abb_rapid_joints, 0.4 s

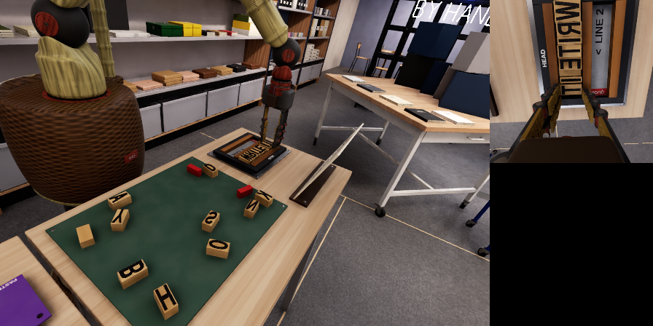R joints -19 28 31 79 0 41 125, 626 205 39, 0 0 -100, -96 28 0, 42. Torso joints 255. Base. Camera 745 -567 411, -21 82 -53, 94 32 12
MoveAbsJ [-18.8,27.5,31.1,79.4,0.4,41.5,124.7], vmax, fine, tool0;
g_MoveTo 41.6;
Set_torso [254.6];
Set_base [0.0,0.0,0.0];

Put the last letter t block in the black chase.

MoveAbsJ [-18.9,27.1,30.9,79.5,0.4,42.1,124.8], vmax, fine, tool0;
g_MoveTo 56.0;
